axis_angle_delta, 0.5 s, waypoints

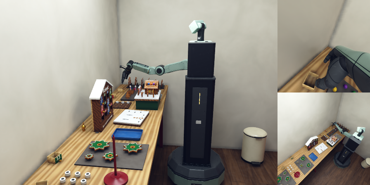R 325 837 976, -8 32 -94, 97 26 0, 47, tips 19 11 149, 20 101 150, 8 52 90, -13 48 80. Base. Camera -2311 158 1611, 94 18 -28, 18 -98 -2

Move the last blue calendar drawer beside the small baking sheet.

position: -2.7 1.6 -3.7; rotation: 0.20 0.09 0.98 2.6; gripper: 4.7; thumb: 0.0 0.0 0.0; index: 0.0 0.0 0.0; middle: 0.0 0.0 -0.1; ring: 0.0 0.0 0.0
base: 0.0 0.0 0.0
